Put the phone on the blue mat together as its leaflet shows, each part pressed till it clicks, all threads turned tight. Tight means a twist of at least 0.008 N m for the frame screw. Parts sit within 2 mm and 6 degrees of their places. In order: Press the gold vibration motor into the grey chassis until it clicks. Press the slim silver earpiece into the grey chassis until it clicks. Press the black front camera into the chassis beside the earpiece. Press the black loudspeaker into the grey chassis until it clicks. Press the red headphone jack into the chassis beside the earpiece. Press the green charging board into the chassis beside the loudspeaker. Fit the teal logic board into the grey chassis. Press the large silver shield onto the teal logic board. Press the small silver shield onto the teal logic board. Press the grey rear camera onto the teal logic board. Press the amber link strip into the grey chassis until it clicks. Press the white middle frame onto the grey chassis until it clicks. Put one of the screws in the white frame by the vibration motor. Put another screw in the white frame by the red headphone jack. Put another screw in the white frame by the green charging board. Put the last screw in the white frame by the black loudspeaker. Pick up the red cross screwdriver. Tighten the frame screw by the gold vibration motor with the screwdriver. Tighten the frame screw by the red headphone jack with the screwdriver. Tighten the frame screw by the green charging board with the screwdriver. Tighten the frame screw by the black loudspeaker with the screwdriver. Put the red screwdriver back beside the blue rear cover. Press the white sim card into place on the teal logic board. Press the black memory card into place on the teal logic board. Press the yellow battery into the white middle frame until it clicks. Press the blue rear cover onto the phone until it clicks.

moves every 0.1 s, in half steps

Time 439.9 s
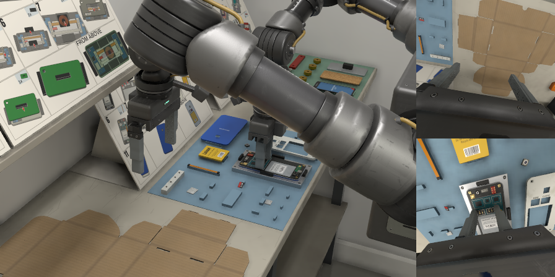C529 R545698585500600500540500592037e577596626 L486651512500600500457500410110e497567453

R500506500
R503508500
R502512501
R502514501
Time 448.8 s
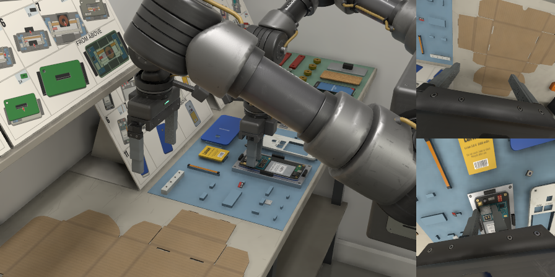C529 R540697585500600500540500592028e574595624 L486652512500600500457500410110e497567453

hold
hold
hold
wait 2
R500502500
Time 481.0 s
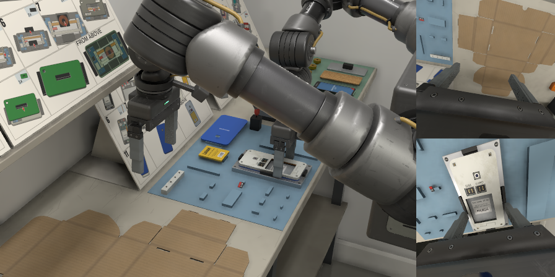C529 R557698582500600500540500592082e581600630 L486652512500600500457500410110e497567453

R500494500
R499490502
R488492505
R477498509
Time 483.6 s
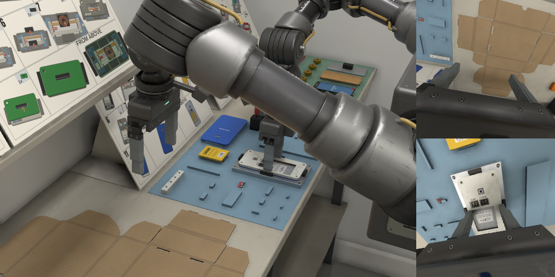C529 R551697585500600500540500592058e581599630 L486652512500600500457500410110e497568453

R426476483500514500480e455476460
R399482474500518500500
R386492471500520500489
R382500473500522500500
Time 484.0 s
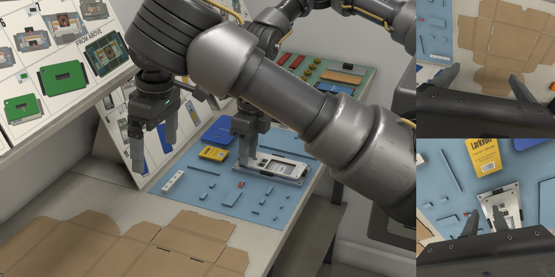C529 R532694581500600500551500586027e570597620 L486651512500600500457500410110e497567453

R381500475500522500489
R384500474502522501500
R387500474502520501494
R401504476502518501500
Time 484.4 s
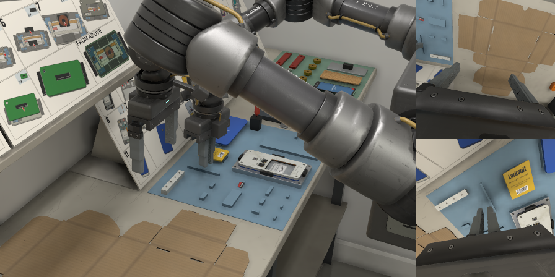C529 R508694576501600500563499577009e556600604 L486651512500600500457500410110e497567453

R417508481500514503500
R451516491500508503500
R480522499
R499516502
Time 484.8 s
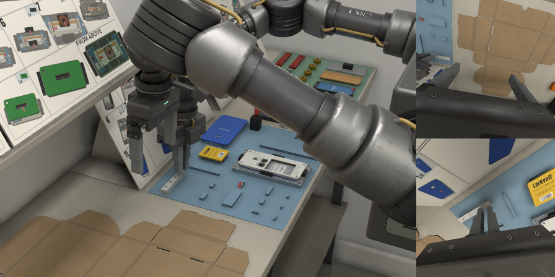C529 R497697573500600500568500573009e550604593 L486652512500600500457500410110e497567453

R500506500
hold
hold
R500504500
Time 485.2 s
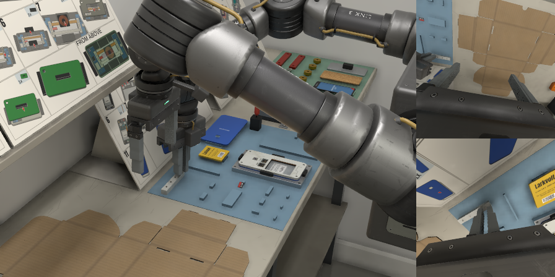C529 R497698573500600500568500573009e550605593 L486651512500600500457500410110e497567453

R502508501
R502508501
R500506500
hold
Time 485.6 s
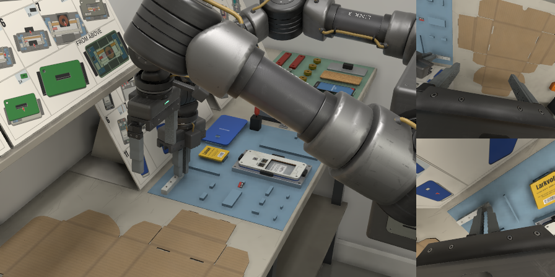C529 R497699573500600500568500573009e550606593 L486651512500600500457500410110e497567453

hold
hold
R502500501
hold
hold
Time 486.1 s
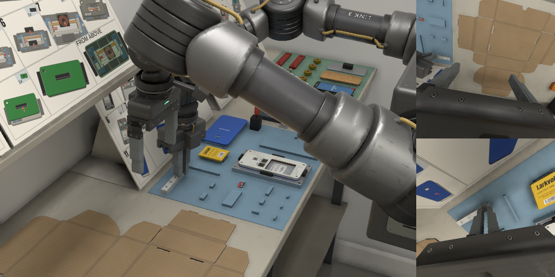C529 R497699573500600500568500573009e550606593 L486652512500600500457500410110e497567453

hold
hold
R500500500500502500491
hold
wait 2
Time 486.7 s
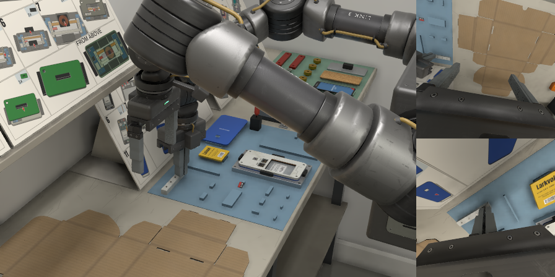C529 R497699573500600500569500572003e550606593 L486652512500600500457500410110e497567453

hold
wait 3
R503480500500498500500
R513466503500496500500
R551470516500486500500e531462551
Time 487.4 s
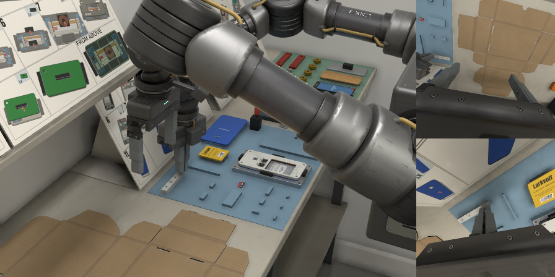C529 R498696573500600500568500573002e551603595 L486652512500600500457500410110e497567453

R592486529500476500500
R618496540498470499500
R620500539498470499500
R610500536498472499500
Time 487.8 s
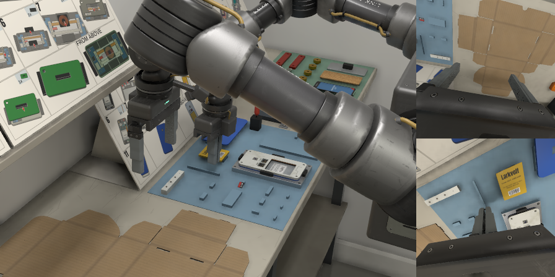C529 R519694580499600500553500585002e563598613 L486651512500600500457500410110e497567453

R592500529500474497500
R566504521500482497500
R540508512501490498500
R519506505500496500500
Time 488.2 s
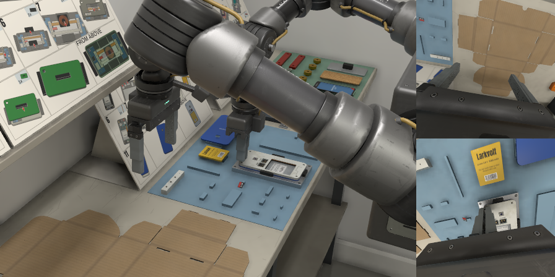C529 R533695585500600500541500591002e572597622 L486651512500600500457500410110e497567453

hold
R500500500
hold
hold
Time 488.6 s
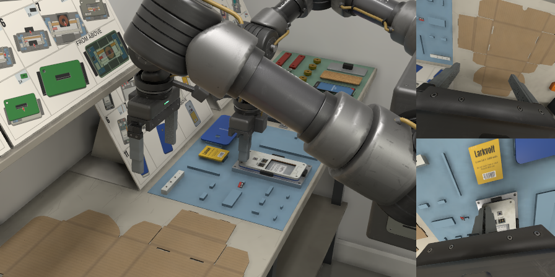C529 R534695585500600500541500591002e572597623 L486652512500600500457500410110e497567453

hold
R502506501
R502512501
R500512500
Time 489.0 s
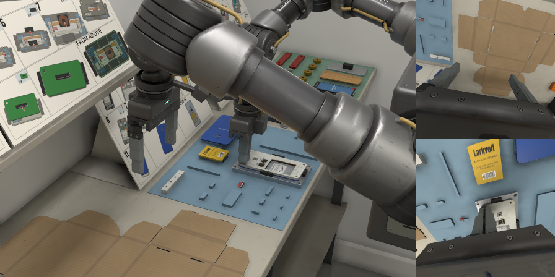C529 R534697585500600500541500591002e572598623 L486652512500600500457500410110e497567453

R500508500
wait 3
R501500498
hold
hold
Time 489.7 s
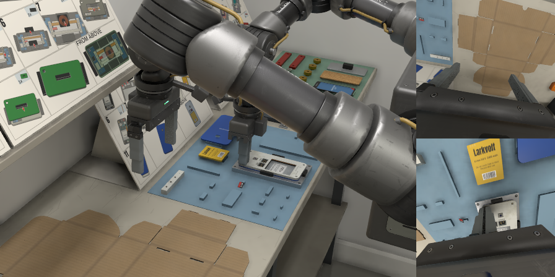C529 R534697585500600500541500591003e572599623 L486652512500600500457500410110e497567453

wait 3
R503498500500500500510
R503498500500500500507
hold
hold
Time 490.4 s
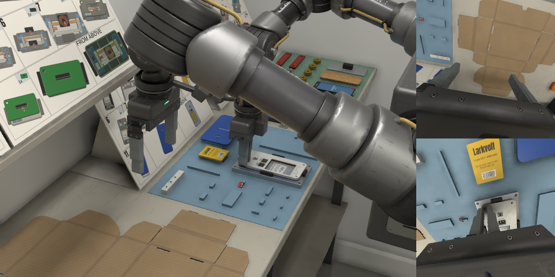C529 R534697585500600500541500591009e572599623 L486651512500600500457500410110e497567453

hold
hold
R494488498
R482478493500504500500
R452480479500512500500
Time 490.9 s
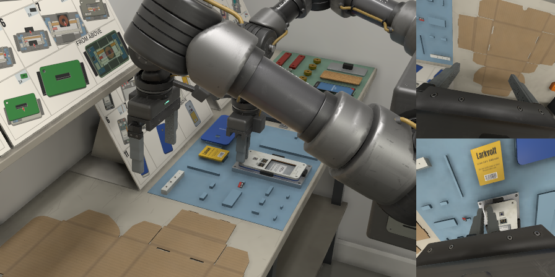C529 R532694584500600500543500591009e572597622 L486651512500600500457500410110e497567453

R424492466501518498500
R403498457500524500500e435504428
R397500455500526500500
R396500456500526500500
